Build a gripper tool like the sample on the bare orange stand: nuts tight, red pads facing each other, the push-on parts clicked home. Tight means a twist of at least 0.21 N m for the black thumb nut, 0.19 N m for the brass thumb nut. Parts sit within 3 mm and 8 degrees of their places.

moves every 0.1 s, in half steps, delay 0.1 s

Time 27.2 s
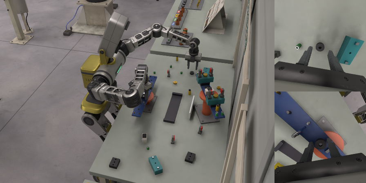C540 R494817611500600500425500566041e480757540 L586828697500600500595500469048e522762729

Re499496502
hold
R500500500500500500500
hold
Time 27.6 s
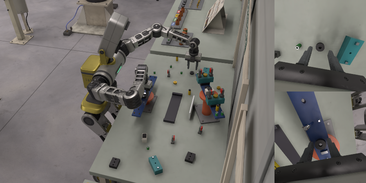C540 R494817611500600500409500541041e480758540 L586828697500600500595500469048e522762729

hold
R500500500500550500460
R500500500500598500500
R500500500498614499500e495476504
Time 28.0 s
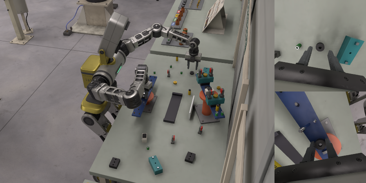C540 R494817611500600500422500563030e480758540 L586828697500600500595500469048e522762729

R500500500500614500500
R500500500500614500500
R501500498500616500500e492474504
R501500498500616500500
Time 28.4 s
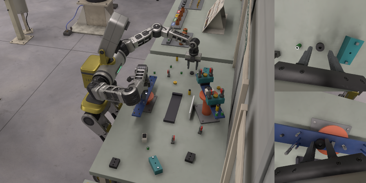C540 R494817611500600500498500600029e479753541 L586828697500600500595500469048e522762729

R500500500500616500500
R500500500500614500500e491472509
R500500500500614500500
R500500500500616500500
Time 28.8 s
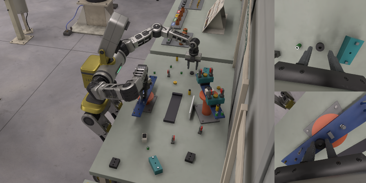C540 R494817611500600500576500565029e477747542 L586828697500600500595500469048e522762729

R500500500500616500500e490470510
R500500500500614500500
R501500498500614500500
R501500498500616500500e487468515
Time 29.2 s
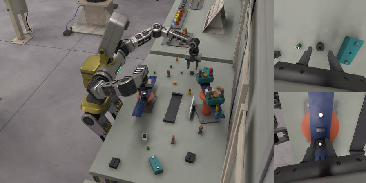C540 R494817611500600500599500483029e475741545 L586828697500600500595500469048e522762729

R501500498500616500500
R501500498500614500500
R501500498500614500500e485464521
R501500498500616500500
